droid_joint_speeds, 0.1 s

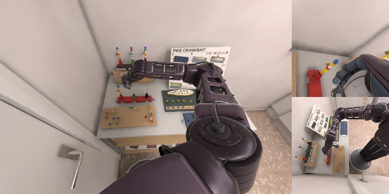R joints 59 57 -69 111 49 -61 41, 515 -190 192, 0 0 -100, 96 27 0, 6, tips 12 31 105, 20 49 105, 5 49 106, -8 34 52, -18 34 47. Torso joints 808. Base. Head -34 54. Camera 111 -44 669, 49 -33 -81, -56 -83 0

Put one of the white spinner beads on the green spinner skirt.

[0.02, 0.07, 0.03, -0.29, 0.24, 0.18, -0.37, 1.00, 0.000, 0.000, 0.000, 0.000, 0.000, 0.000, 0.000, 0.000, 0.000, 0.000, 0.000, 0.000, 0.000, 0.000, 0.000, 0.000, 0.000, 0.000, 0.00, 0.00, 0.00]
